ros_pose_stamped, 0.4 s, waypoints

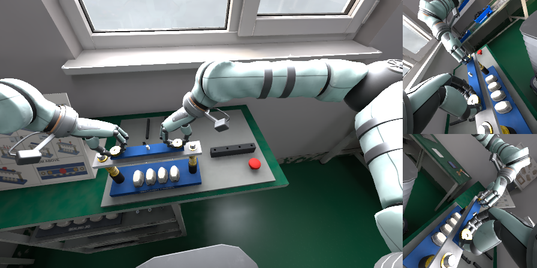R 422 3 202, 0 0 -100, 3 100 0, 18, tips 13 24 104, 19 54 105, 6 55 105. L 421 167 203, -1 0 -100, -35 94 0, 18, tips 16 -24 104, 20 -54 105, 4 -55 105. Base. Head -9 41. Camera 151 -12 549, 64 -12 -76, -16 -99 2
right_pose: {position: {x: 0.4224, y: 0.0026, z: 0.2023}, orientation: {x: -0.017, y: -1.000, z: -0.001, w: 0.001}}
right_gripper: {position: 0.0184}
right_thumb: {thumb_x: 0.0127, thumb_y: 0.0235, thumb_z: 0.1038}
right_index: {index_x: 0.0193, index_y: 0.0537, index_z: 0.1048}
right_middle: {middle_x: 0.0057, middle_y: 0.0553, middle_z: 0.1054}
left_pose: {position: {x: 0.4206, y: 0.1672, z: 0.2026}, orientation: {x: 0.178, y: -0.984, z: 0.001, w: 0.003}}
left_gripper: {position: 0.0178}
left_thumb: {thumb_x: 0.0159, thumb_y: -0.0244, thumb_z: 0.1040}
left_index: {index_x: 0.0200, index_y: -0.0545, index_z: 0.1048}
left_middle: {middle_x: 0.0041, middle_y: -0.0550, middle_z: 0.1049}
base: {forward: 0.0000, left: 0.0000, turn_left: 0.000}
head: {pan: -0.161, tilt: 0.715}

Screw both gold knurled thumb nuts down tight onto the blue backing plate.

right_pose: {position: {x: 0.4224, y: 0.0029, z: 0.2021}, orientation: {x: -0.017, y: -1.000, z: 0.000, w: 0.000}}
right_gripper: {position: 0.0032}
right_thumb: {thumb_x: 0.0127, thumb_y: 0.0404, thumb_z: 0.0980}
right_index: {index_x: 0.0187, index_y: 0.0454, index_z: 0.1021}
right_middle: {middle_x: 0.0054, middle_y: 0.0475, middle_z: 0.1025}
left_pose: {position: {x: 0.4206, y: 0.1669, z: 0.2033}, orientation: {x: 0.117, y: -0.993, z: 0.003, w: 0.000}}
left_gripper: {position: 0.0035}
left_thumb: {thumb_x: 0.0139, thumb_y: -0.0508, thumb_z: 0.0925}
left_index: {index_x: 0.0181, index_y: -0.0428, index_z: 0.1007}
left_middle: {middle_x: 0.0048, middle_y: -0.0418, middle_z: 0.0989}
base: {forward: -0.0002, left: -0.0001, turn_left: 0.000}
